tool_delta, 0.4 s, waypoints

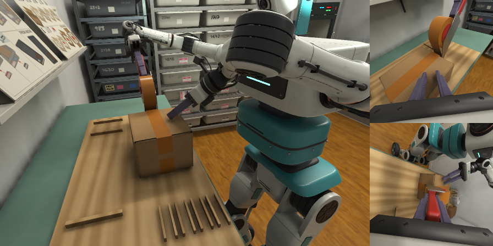R -183 225 906, 31 67 -67, 20 -74 -64, 22. L -51 316 709, -69 66 31, 41 0 91, 30. Base. Camera 488, -2 45 89, 100 3 0

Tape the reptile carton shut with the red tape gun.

R499500513500500499478 L494499503500498500500 B500500500
